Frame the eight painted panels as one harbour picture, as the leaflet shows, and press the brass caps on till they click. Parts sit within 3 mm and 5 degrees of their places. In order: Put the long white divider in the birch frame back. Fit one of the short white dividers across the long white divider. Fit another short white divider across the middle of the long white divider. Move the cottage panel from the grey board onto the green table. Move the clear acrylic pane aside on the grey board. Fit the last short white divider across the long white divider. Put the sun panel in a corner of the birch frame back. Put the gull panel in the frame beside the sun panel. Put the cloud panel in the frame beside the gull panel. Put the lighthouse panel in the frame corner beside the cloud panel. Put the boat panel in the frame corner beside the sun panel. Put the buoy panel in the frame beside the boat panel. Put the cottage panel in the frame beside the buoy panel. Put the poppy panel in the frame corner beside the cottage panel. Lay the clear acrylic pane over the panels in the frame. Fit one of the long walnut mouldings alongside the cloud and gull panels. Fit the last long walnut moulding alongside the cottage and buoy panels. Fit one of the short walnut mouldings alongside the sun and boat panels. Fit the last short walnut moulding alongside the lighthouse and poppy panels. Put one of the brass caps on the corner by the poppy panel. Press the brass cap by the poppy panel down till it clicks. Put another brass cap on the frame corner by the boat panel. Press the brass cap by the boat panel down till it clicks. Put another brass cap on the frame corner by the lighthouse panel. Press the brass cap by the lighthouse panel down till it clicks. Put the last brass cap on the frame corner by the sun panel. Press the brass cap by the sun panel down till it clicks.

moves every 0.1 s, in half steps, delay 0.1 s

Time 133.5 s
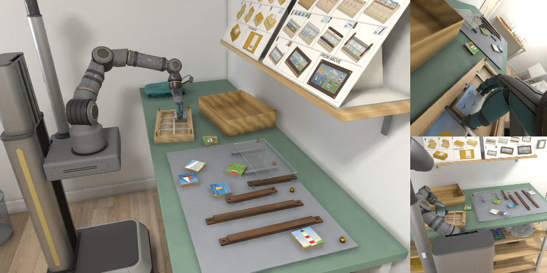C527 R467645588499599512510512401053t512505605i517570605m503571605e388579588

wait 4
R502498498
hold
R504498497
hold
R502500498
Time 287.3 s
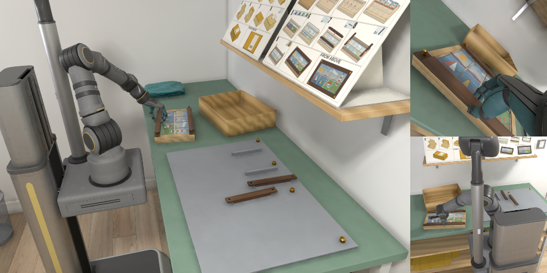C527 R443647578499600505600500509017t513524604i517554605m504554605e394560507

R502500498
hold
Rt500515495m500496499
Rt500507498i500495499m500498499
Rt500499500i500501500m500500499
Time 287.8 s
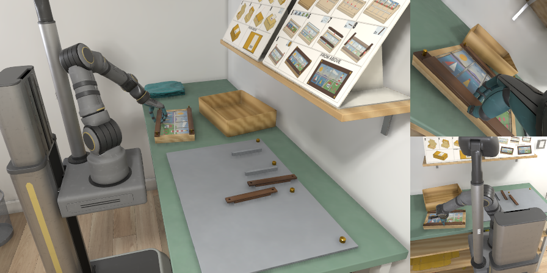C527 R443647578499600505600500509017t512524604i517554605m504554605e394560507

Rm500501500
Rt500499500i500502500m500502500
Rt500499500i500502500m500502500
Rt500497500i500503500m500503500
Rt500496500i500504500m500504500
hold
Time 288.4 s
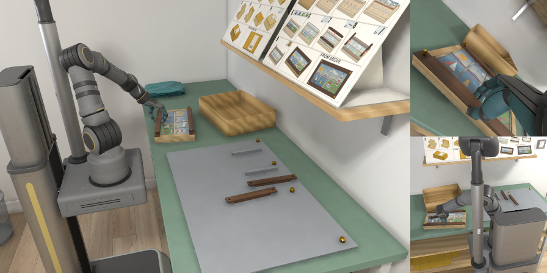C527 R443647578499600505600501509024t512521605i517558605m504558605e394560507

hold
hold
R502492500
R502480498
R513462492500502500500t500499500i500501500m500502500
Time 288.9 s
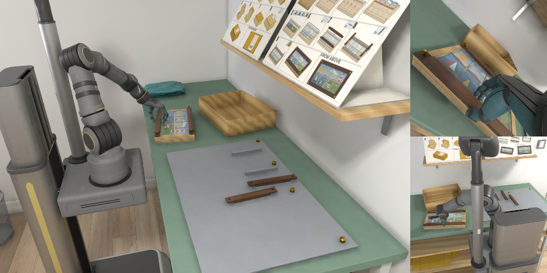C527 R443647578499600505600501509029t512518605i517560605m504560605e394560507

R531446478500508500500
R566448458500518502500i500501500m500501500
R602464434500528502500
R633482414498536502500
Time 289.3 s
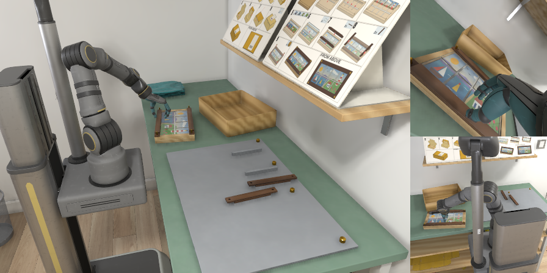C527 R447640575499600505600501505031t512518605i518561605m504562605e398557503

R651494401498540500500
R660498395498544500500
R662498393498544500500
R662498393498544500500
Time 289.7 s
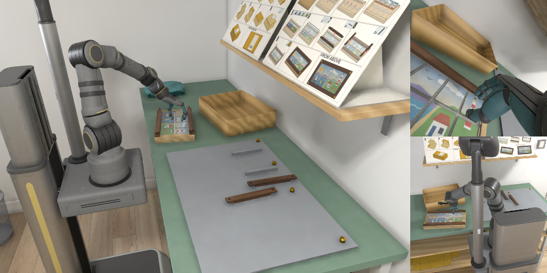C527 R469639561499600504599502485031t512518605i518561605m504562605e404556501

R662498391498544500500
R659500387498544498500
R656500382498546498500
R651500376498546498500
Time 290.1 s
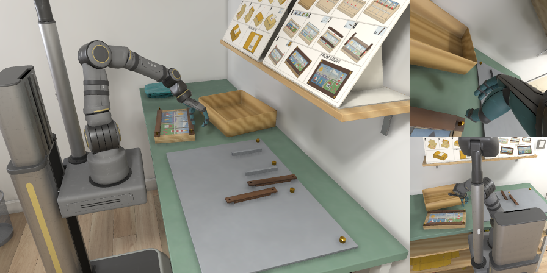C527 R492638544499600504593502463031t512518605i518561605m504562605e409557507

R646500369498546500500
R639500362498548500500
R634500357498550500500
R626500350498552500500
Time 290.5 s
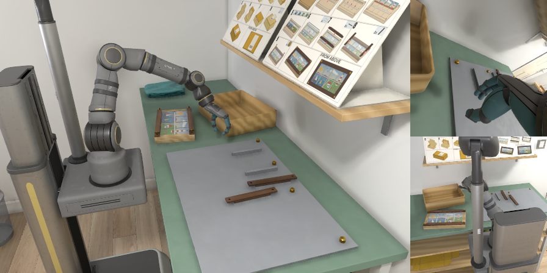C527 R514638525500600502581502442031t512518605i518561605m504562605e419562515

R619500345498554500500
R612502340498554500500
R605502336498554500500
R603502332498552498500
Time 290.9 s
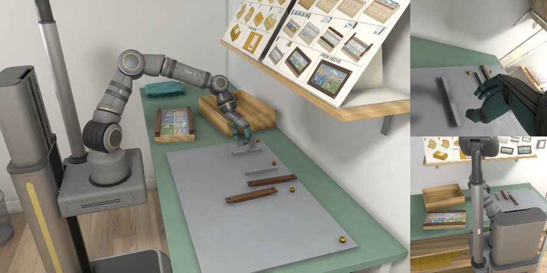C527 R531638503500600501562501422031t512518605i518561605m504562605e435569518

R599500331498552498500
R594502338498550498500
R587504347498548500500
R572520374498540500500
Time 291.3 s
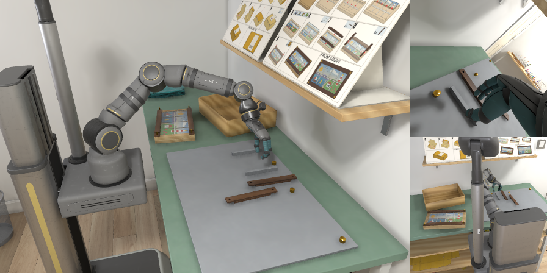C527 R546638478500600500539500408031t512518605i518561605m504562605e453579513

R551542410500528500500
R529556446
R514556473
R506542489
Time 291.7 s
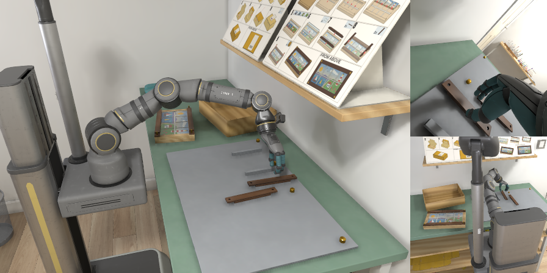C527 R553644465499600500525500403031t512518605i518561605m504562605e467590503

R503526495
hold
R500504498
hold
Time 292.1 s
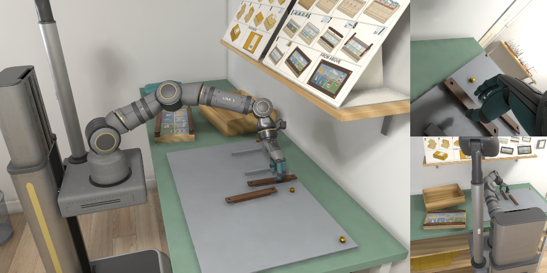C527 R554649464500600500525500403031t512518605i518561605m504562605e468593503

hold
R500500500
R498508498
R496516499500502498500
R496524499
R496526499
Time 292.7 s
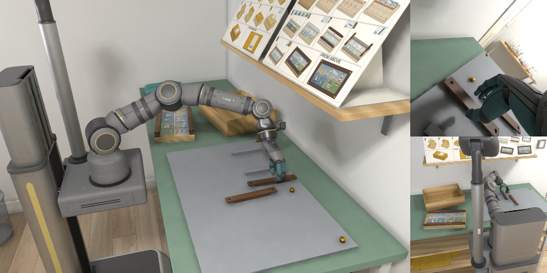C527 R553649464500600500525500403031t512518605i518561605m504562605e468593503

R498520500500500500500
hold
hold
Rt500503500i500497500m500498500
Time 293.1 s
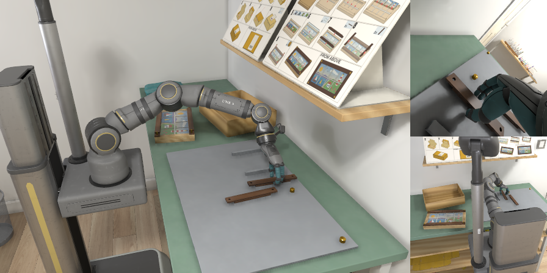C527 R553653464500600500524500403031t512518605i518561605m504562605e468593504

R500500498t500506500i500495500m500496500
Ri500495500m500496500
Rt500505500i500495500m500496500
Rt500504500i500494500m500496500
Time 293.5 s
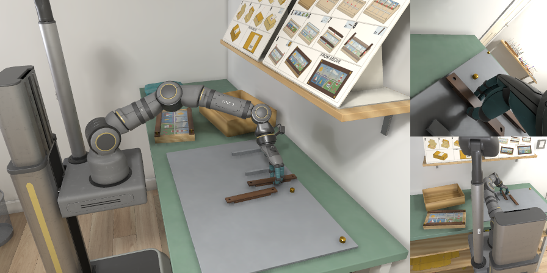C527 R553653464500600500524500403023t512522605i517557605m504558605e468593504

Rt500499500i500499500m500496500
Rm500496500
Rt501504499i500496499m499500500
Rt501511497i500492498m500499499
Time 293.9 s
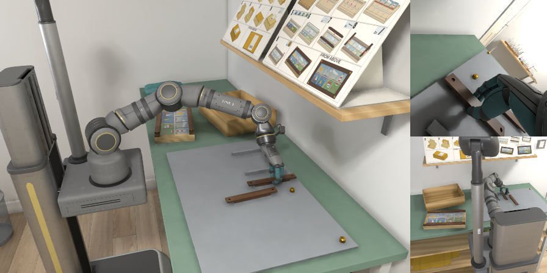C527 R553653463500600500524500403021t512522605i518555606m504555605e468593504

Rt502517496i500490497m500498499
Rt502517495i500489497m501496499
Rm500496498
hold
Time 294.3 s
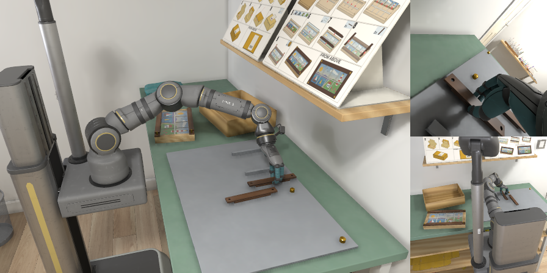C527 R553653464500600500524500403017t512525604i518554606m503555605e468593504

hold
hold
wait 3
R498486500
R498472500
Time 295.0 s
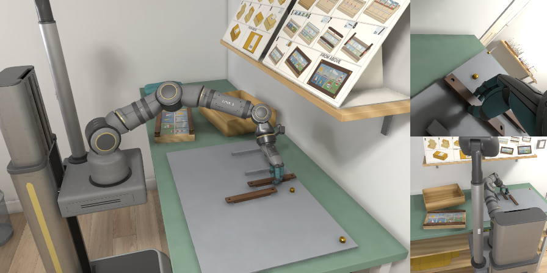C527 R553653464500600500524500403017t512525604i519554606m503555605e468593504

R496442503
R492420512500496500500i498488496
R474418539500480500500
R452434573500458500500e420414552
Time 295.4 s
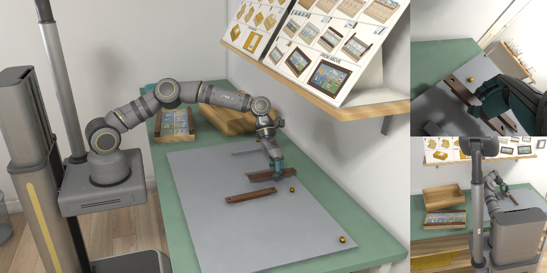C527 R552645464500600500525500403017t512525604i518554606m503555605e467591504

R428460610500436500500
R408480636500420500500
R396494650500412502500
R391500657500410502500
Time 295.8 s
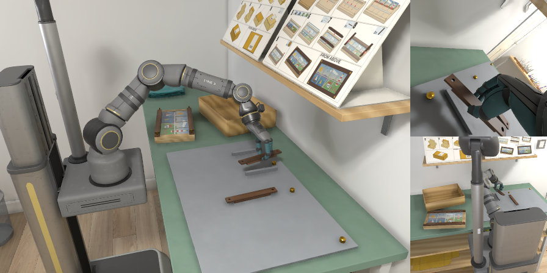C527 R543638480501600500553499415017t512525604i517554606m503555604e453577512

R390504659498408502500
R390504659500408502500
R390504659500408502500
R390504659501408504500
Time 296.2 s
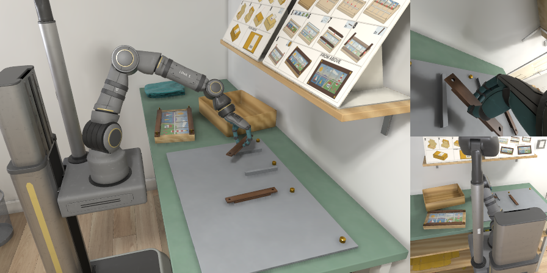C527 R527638504501600499586499449017t513525604i517554606m503555604e432563512

R390504661500408502500t501515496m501496499
R390502661500408502500
R392500661500408502500
R392500659500408502500
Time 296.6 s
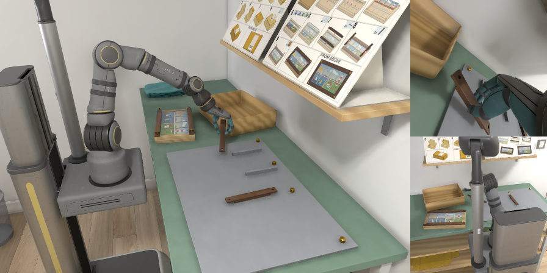C527 R511639528501600499600499494016t512525605i517554606m504553604e421556503

R392500659500408502500
R392498659502408502500
R392498659502408502500
R394498659502408502500
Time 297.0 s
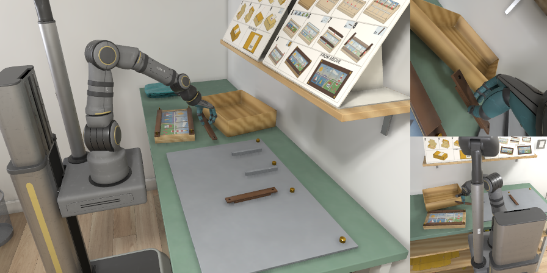C527 R495639552500600499592500540016t512525605i517554606m504553604e418555497

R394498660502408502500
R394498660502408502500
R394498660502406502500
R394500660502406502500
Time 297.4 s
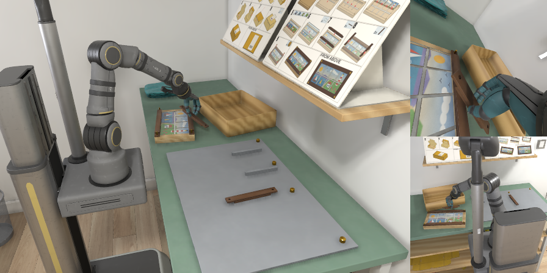C527 R480639576500600499563500577016t512525605i517554606m504553604e419556501

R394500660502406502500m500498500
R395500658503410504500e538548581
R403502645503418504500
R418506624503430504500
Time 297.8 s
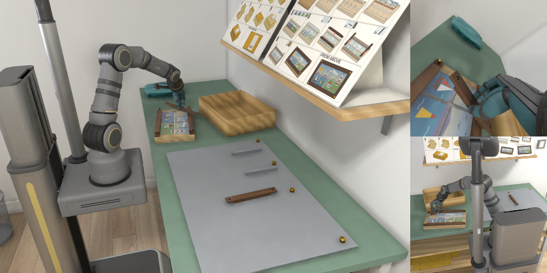C527 R465639600501600499521501598016t512525605i517554606m504554605e424560510

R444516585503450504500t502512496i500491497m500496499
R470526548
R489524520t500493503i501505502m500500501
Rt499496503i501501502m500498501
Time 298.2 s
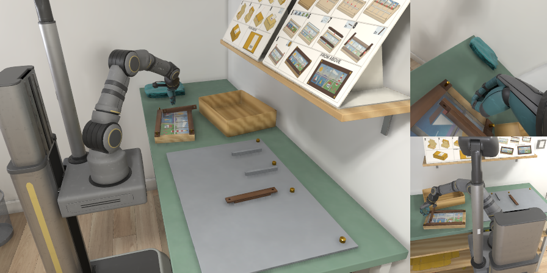C527 R456641613500600500495500600000t513536602i517545603m504550604e428567520

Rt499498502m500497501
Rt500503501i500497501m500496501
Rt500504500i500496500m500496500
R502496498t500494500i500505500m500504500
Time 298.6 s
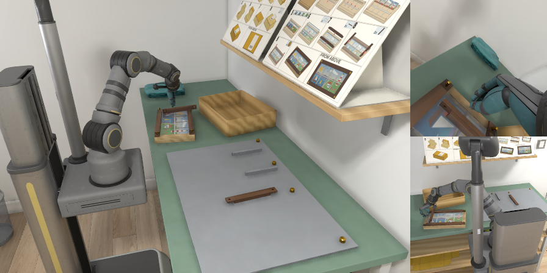C527 R456643614500600500494500600000t513534605i518546606m504547606e429568521

R502484498t500487500i500512500m500511500
R503474495t500482500i500517500m500516500
R507472491t500486500i500514500m500513500
R512476486
